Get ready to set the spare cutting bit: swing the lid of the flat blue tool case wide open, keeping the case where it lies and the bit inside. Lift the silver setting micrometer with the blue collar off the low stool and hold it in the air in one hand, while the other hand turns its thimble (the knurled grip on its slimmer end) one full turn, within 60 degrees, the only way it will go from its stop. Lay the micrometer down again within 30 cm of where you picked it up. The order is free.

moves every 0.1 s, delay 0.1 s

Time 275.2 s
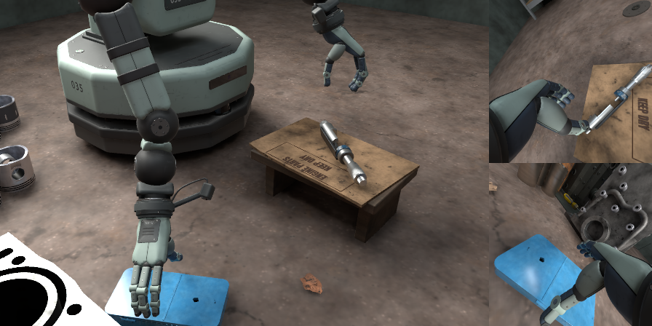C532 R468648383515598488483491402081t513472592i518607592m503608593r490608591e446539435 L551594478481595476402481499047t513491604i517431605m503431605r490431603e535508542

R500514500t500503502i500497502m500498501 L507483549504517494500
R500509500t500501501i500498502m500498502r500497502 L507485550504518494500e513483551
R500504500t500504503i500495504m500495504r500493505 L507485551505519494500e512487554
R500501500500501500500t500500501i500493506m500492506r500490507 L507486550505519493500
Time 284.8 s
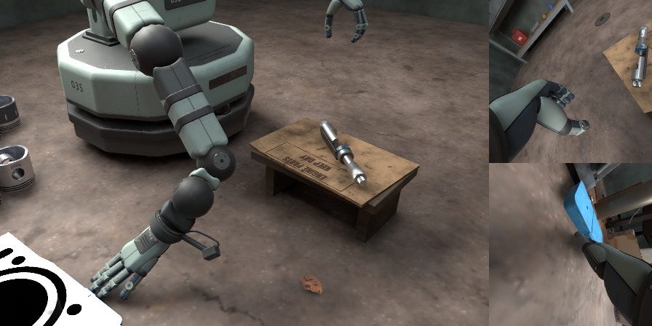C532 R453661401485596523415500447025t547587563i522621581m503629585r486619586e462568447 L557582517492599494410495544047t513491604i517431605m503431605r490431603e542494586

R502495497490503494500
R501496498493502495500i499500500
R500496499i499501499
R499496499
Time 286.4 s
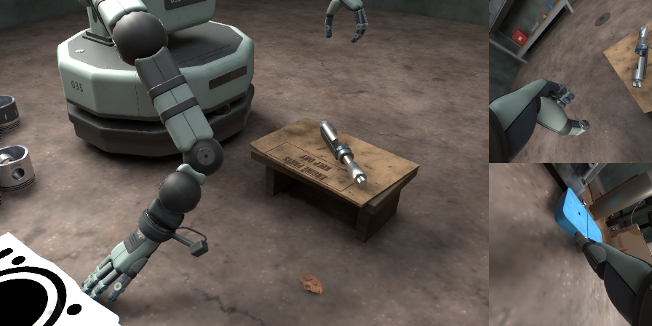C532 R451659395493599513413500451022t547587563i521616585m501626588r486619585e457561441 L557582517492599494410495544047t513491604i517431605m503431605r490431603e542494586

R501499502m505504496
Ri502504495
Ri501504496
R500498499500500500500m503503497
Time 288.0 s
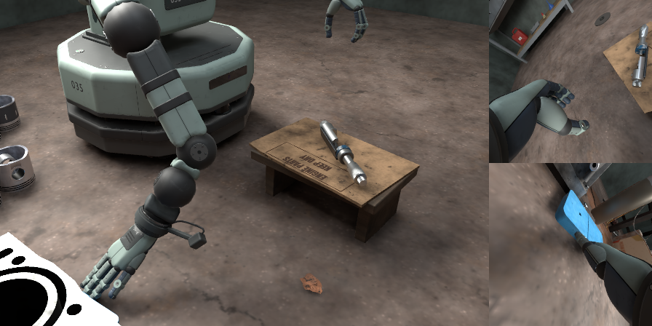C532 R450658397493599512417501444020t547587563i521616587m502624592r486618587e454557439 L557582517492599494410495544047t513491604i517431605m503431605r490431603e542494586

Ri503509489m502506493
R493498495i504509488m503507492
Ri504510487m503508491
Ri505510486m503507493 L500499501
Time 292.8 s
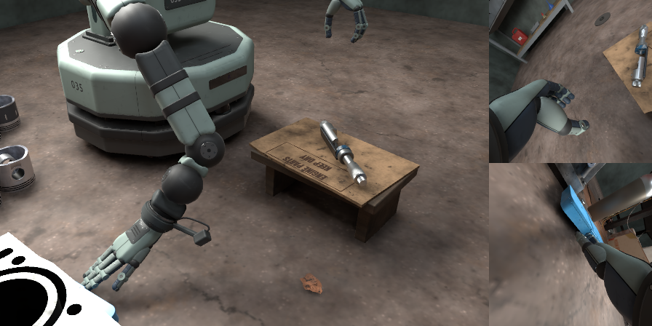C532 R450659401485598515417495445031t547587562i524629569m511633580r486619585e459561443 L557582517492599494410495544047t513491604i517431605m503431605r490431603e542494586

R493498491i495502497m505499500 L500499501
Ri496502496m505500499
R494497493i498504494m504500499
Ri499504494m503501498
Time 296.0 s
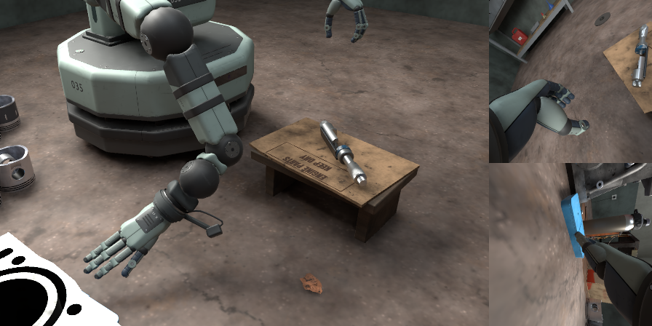C532 R445653409444580522445484418025t547587562i522621581m504629585r486619585e469563451 L557582517491599494410495544047t513491604i517431605m503431605r490431603e542494586

R481496509515473528500
R480494507514473528500e515517524
R480493505515473528500
R481490501515474528500
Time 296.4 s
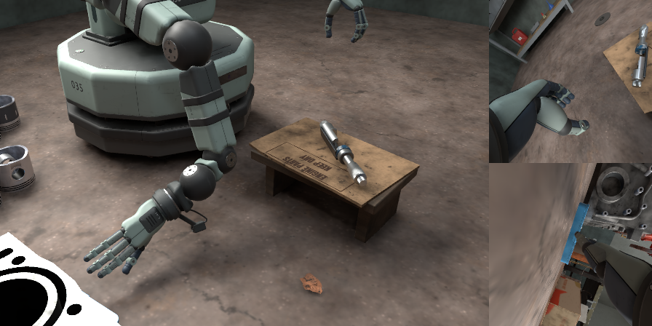C532 R437650412414550509484489402025t547587562i522621581m504629585r486619585e475569459 L557582517492599494410495544047t513491604i517431605m503431605r490431603e542494586

R481489498515473528500
R483487496515473527500
R484486493515473528500
R487486490515473528500
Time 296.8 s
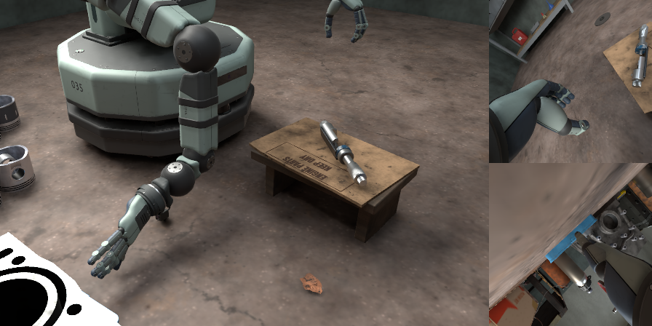C532 R429644409403511477524515404025t547587562i522621581m504629585r486619585e478573466 L557582517492599494410495544047t513491604i517431605m503431605r490431603e542494586

R490486487515473528500e500507506
R493485484515473528500
R495486483514474527500
R499489483513476524500
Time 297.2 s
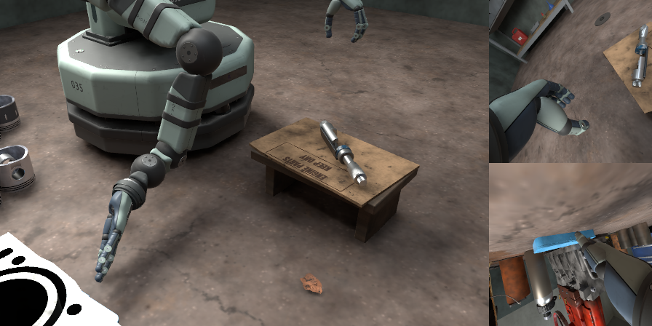C532 R425636401426480435546555430025t547587562i522621581m504629585r486619585e479576470 L557582517491599494410495544047t513491604i517431605m503431605r490431603e542494586

R500494484511480520500
R499500486508486514500
R498506490504492508500
R497509494
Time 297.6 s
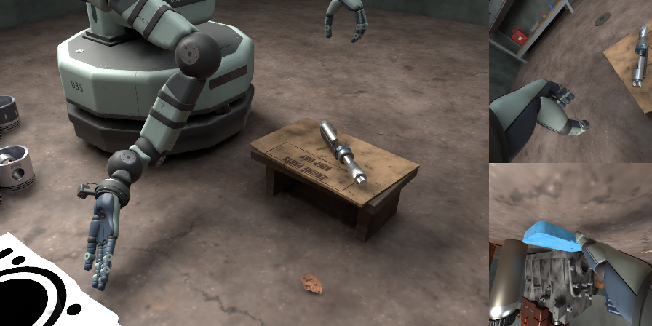C532 R426635395447475419545573448025t547587562i522621581m504629585r486619585e478578470 L557582517491599494410495544047t513491604i517431605m503431605r490431603e542494586

R498509497
R499507498
hold
R500501500
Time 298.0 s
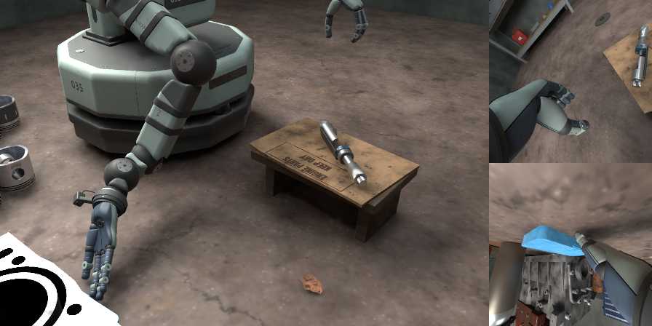C532 R425638393449474418545573449025t547587562i522621581m504629585r486619585e476582469 L557582517491599494410495544047t513491604i517431605m503431605r490431603e542494586

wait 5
R500500501
hold
hold
hold
R497499498
R495499496
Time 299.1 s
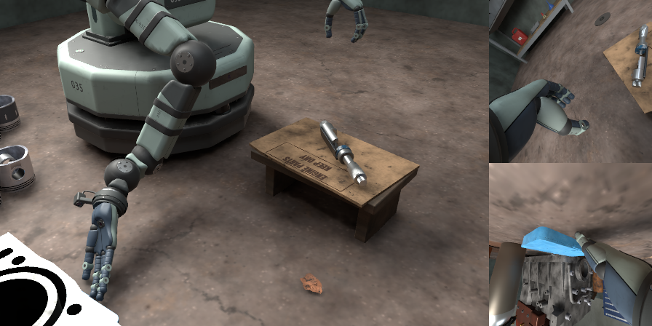C532 R425639393449474418545573449025t547587562i522620582m504629585r486619585e475582469 L557582517491599494410495544047t513491604i517431605m503431605r490431603e542494586

R495499495
R496499495
R496499495
R496499494
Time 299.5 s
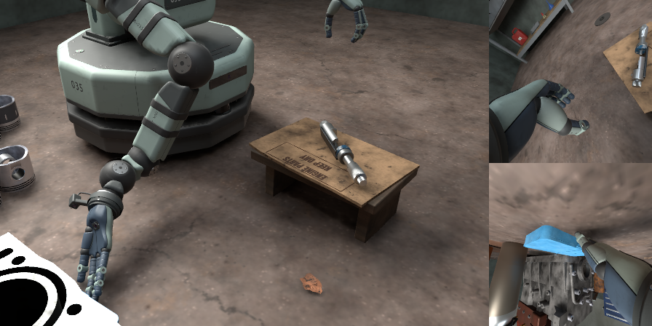C532 R423638391449474418545573449025t547587562i522620581m504629585r486619585e474582468 L557582517491599494410495544047t513491604i517431605m503431605r490431603e542494586

R496499494
R496499493
R496499494
Ri502500500
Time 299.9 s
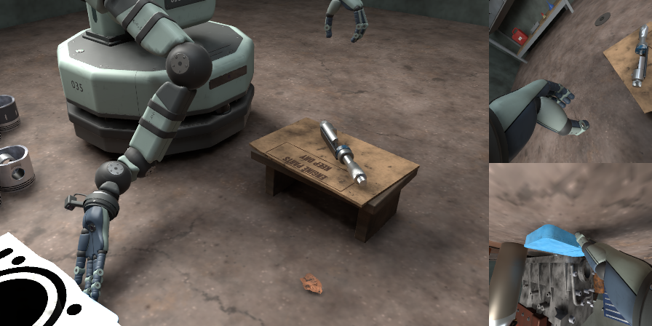C532 R422639390450476417546574451026t547587562i521621581m503630583r486619585e474582467 L557582517491599494410495544047t513491604i517431605m503431605r490431603e543494586

hold
Rm502498503
Ri503500501
Rm503498503
R497499495i504499501m503497504
R496499494498504502500i504500499m503496505
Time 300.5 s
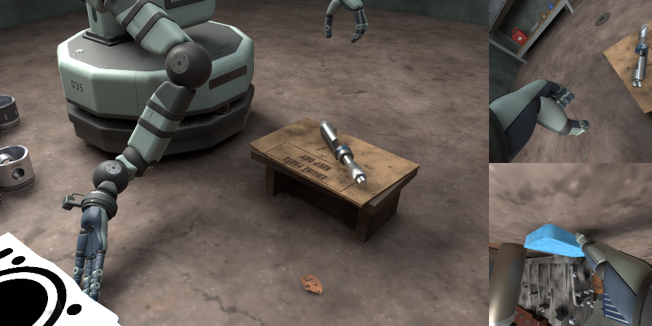C532 R422639390451477416547574452026t547587562i521621581m503631583r486619585e473582467 L557582517491599494410495544047t513491604i517431605m503431605r490431603e542494586

R494498492
R494497490498505504500i505499500
R495496489498505506500m504496505
R497494488500505509500
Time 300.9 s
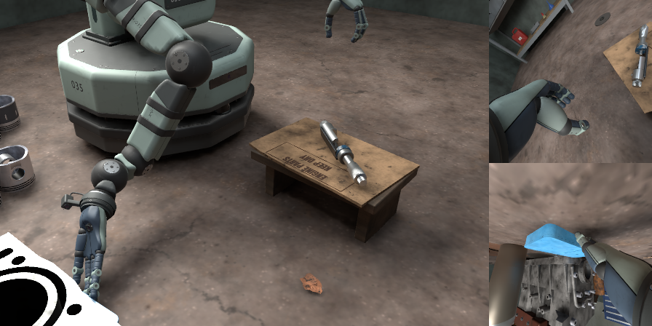C532 R422638389450479416547575454027t547587562i520622579m502632582r486619585e474581466 L557582517491599494410495544047t513491604i517431605m503431605r490431603e543494586

R499493487501505512500i506498502m505494507
R500492488501505513500i506498503
R500492488501505514500m505492509
R500492488501505514500i505497504m505492510r499503496
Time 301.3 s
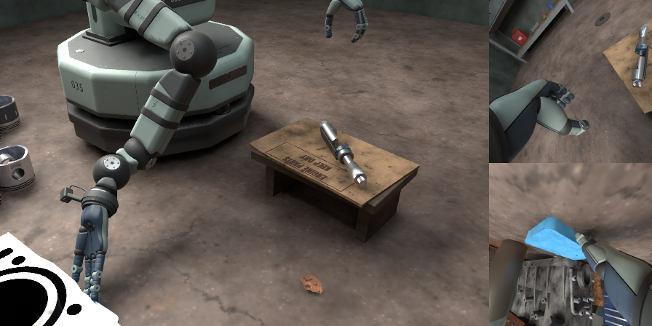C532 R424636387453481414538584461029t547587562i523623577m503633580r486619585e478574466 L557582517491599494410495544047t513491604i517431605m503431605r490431603e543494586

R501493488501504514500m505491511
R501493488501504514500i504496506m505490511r500504495
R500493488501504514500i502495507m505489512r500504494
R500493488501504515500i501494508m505489513r500505493
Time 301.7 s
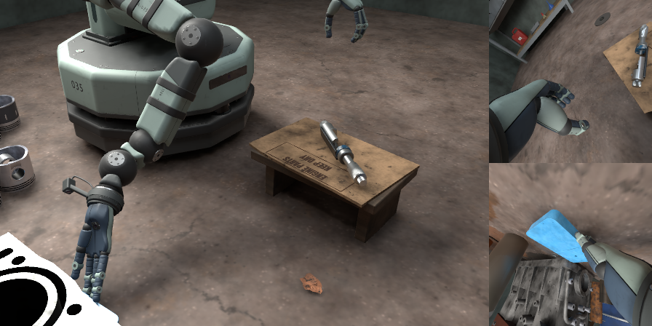C532 R426634385455483412528591469029t547587562i525624576m503633580r485618586e480569466 L557582517491599494410495544047t513491604i517431605m503431605r490431603e542494586

R500494488501504515500i500493509m505488513r501505492
R501494487501504515500i500492510m505487514r501506491
R500494486501503515500i499491511r501507489
R500494486500503516500m505487513r500508488
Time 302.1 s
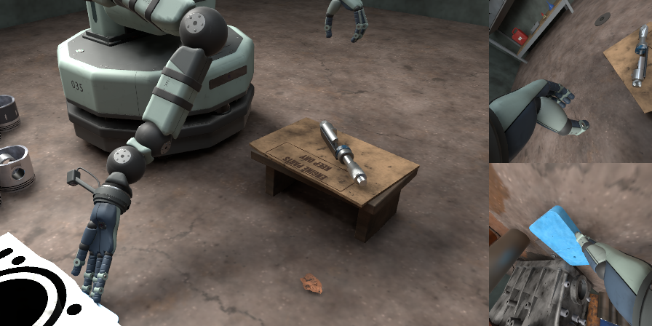C532 R429633384458486410515596478028t547587562i526625576m503632582r485616588e482565466 L557582517491599494410495544047t513491604i517431605m503431605r490431603e542494586

R499495486499503515500i498490511m505487513r500508487
R497495487497503512500i498490512m505486513r500506490
Ri497490511m506486512r500500502
Ri497489512m506486512
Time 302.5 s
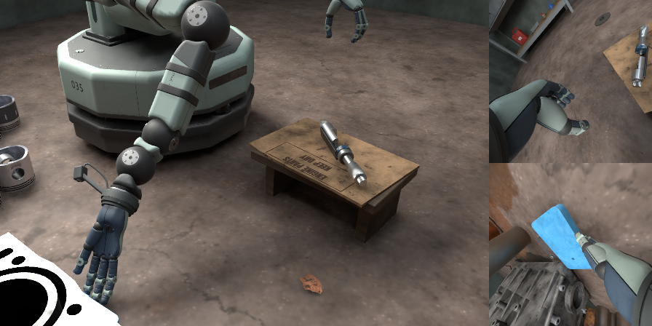C532 R432633382459489409503599487027t547587562i526623578m503629585r486623576e483562466 L557582517491599494410495544047t513491604i517431605m503431605r490431603e542494586

Ri496489512
Ri496489512m506486513r500498503
Ri495488512
R492491489
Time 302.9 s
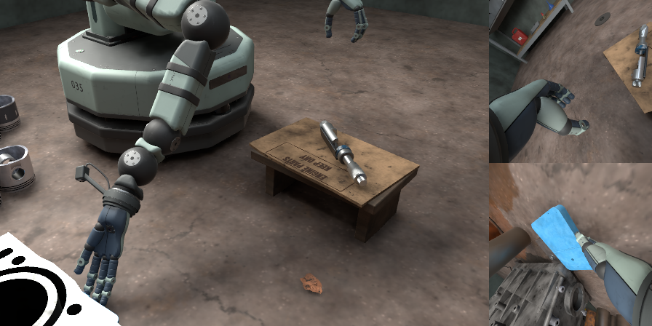C532 R432633382459490409503599487026t547587562i525623579m503628586r486622581e483562466 L557582517492599494410495544047t513491604i517431605m503431605r490431603e542494586

R493490486494500509500m507486512
R494489483496498512500i495487512m507487511
R495488482496496513500i495486513
R495488481496496514500m508488511
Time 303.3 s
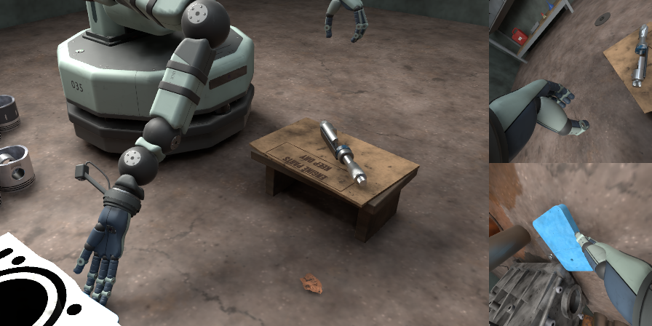C532 R433633381462492408498600492026t547587562i523623578m502628586r486622582e483561466 L557582517492599494410495544047t513491604i517431605m503431605r490431603e542494586

R495488480496496514500i496485514m509488511
R495488479495497514500
R496488480495498515500i498484515m510487512
R496488481494499515500i499481517
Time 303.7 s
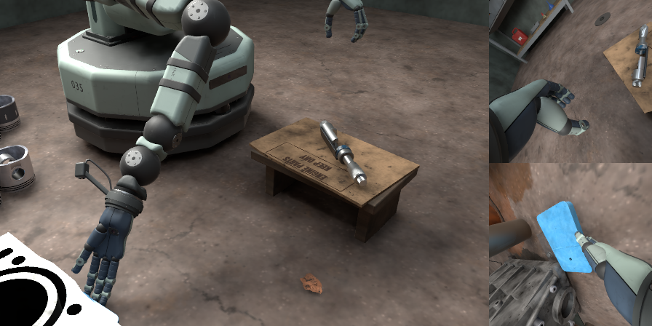C532 R435633379469496405488599500027t547587562i520624577m501629585r486622582e483561466 L557582517492599494410495544047t513491604i517431605m503431605r490431603e542494586

R496489481494499515500i500481518m511487512
R497490481494499515500i500480518
R496489481494499515500i500480519m512487512
R496489482493498514500i501479519
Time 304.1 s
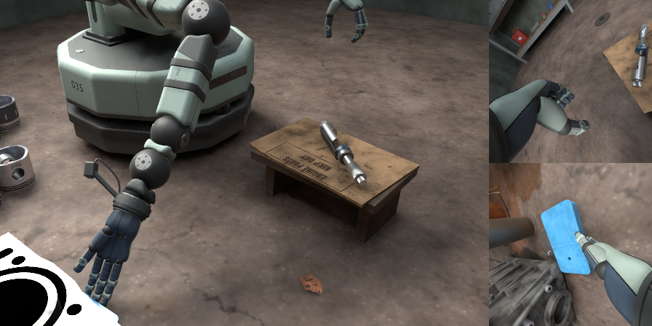C532 R438633377470500405476597507027t547587562i520624577m502629585r486622582e483560466 L557582517492599494410495544047t513491604i517431605m503431605r490431603e542494586

R493489483492498512500i501478519
Ri501477520m512486512
R490488484i502477520m512487512
Ri502477520m513487512
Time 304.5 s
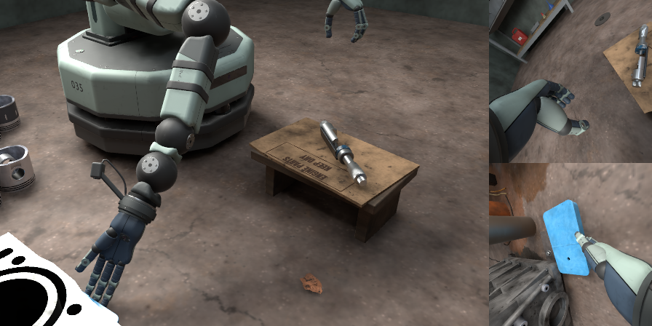C532 R440634377470501404470595510026t547587562i520623577m502628586r486622582e483561466 L557582517492599494410495544047t513491604i517431605m503431605r490431603e542494586

Ri503476520
Ri502475521m512488511
R488486483488497508500i503477520m512487512
R482481476484494511500i502476520m511488511
R476477469480491513500m511487511
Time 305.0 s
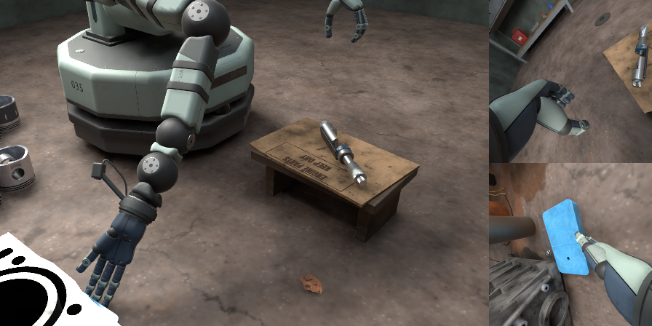C532 R440634377470501404471595510027t547587562i521624577m504629586r486622582e483561466 L557582517492599494410495544047t513491604i517431605m503431605r490431603e542494586

R500499500500500500500i503472524
R501501501501502500500i504470528m514484516
R495502494i502477515m508490507
R492497493i503485509m503498500
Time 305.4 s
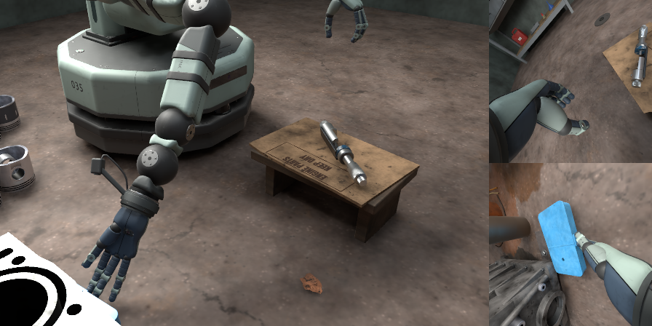C532 R441635378471507405475596515015t547587562i521611591m511619596r486621582e483559466 L557582516492599494410495544047t513491604i517431605m503431605r490431603e542494585

Ri504486508m503500499r499500500 L500499501
R493493491m501502497 L500499501
R492493493491498504500i504490506m502502496 L500499500
R493492498489499502500m500503495
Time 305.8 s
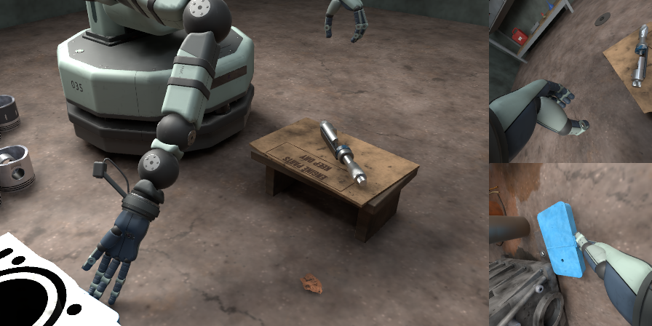C532 R441635379471505404474596513016t547587563i521611590m510619596r485621583e484560467 L557582517492599494410495544047t513491604i517431605m503431605r490431603e542494586

R494492502488499501500i505492506m500503495r500501499
R495494504488499500500i506494505m497501496e501511507
R495496506489499499500i506495504m494505495e500509504
R496496507490499499500i506496502m494505496e501508506
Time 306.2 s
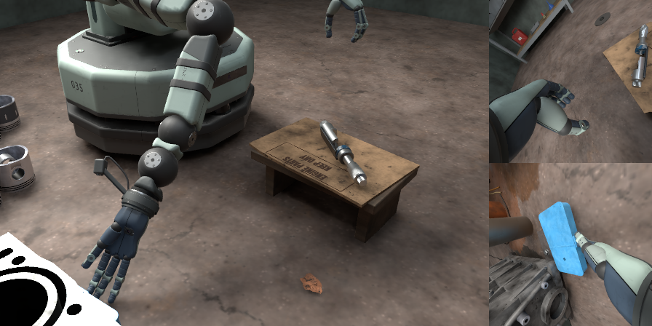C532 R441633381471495404476597502017t547587563i521611591m510622591r485621582e485561469 L557581517491599494410495544047t513491604i517431605m503431605r490431603e542494586

R492497511488500492500i505499500e499504500
R486498515485500482500e496502494
R484500517484500476500i503503497
R484503518484500473500i498507494m500501500
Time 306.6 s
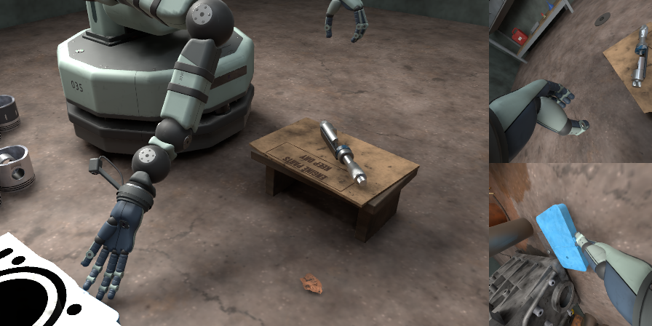C532 R437632385469484406491599486018t547587562i526609592m504627587r485622582e484562469 L557581517492599494410495544047t513491604i517431605m503431605r490431603e542494586

R484506515485500474500i496509492 L499500500
R482509511486500475500i495508493m500501499
R482512508486500475500i497505495m500501499
R484513506486500475500 L500499500
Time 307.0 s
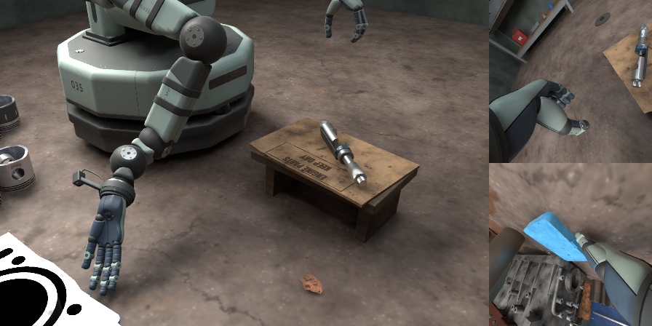C532 R429635392460476411533586462024t547587562i523619583m504628586r485622582e478576468 L557582517492599494410495544047t513491604i517431605m503431605r490431603e542494586

R489509505490500482500
R495503502495500492500
hold
hold
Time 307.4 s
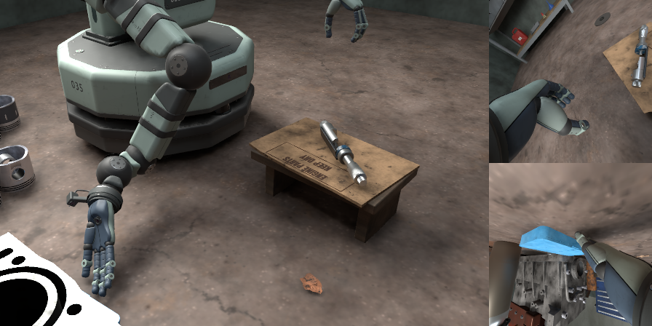C532 R425638394455475414550572452025t547587562i522620582m504629585r485622582e473583467 L557581517491599494410495544047t513491604i517431605m503431605r490431603e542494586

R498500496500498500500 L500500501
R496502493500496500500
R495502492500497500500
R495501492500498500500
